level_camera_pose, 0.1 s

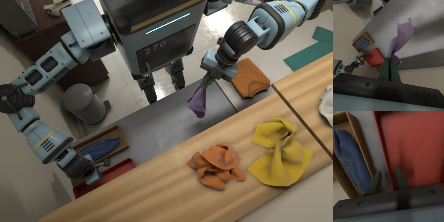R -360 941 90, 0 100 0, 48 0 -88, 36. L 98 660 364, -42 88 -22, 88 33 -34, 3. Base. Camera 1045, -5 93 37, 100 6 0
R410735272500600500548500412036 L525665341458588478588533466003 B500500500

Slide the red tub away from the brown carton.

R410736272 L525665341457587477583528451004
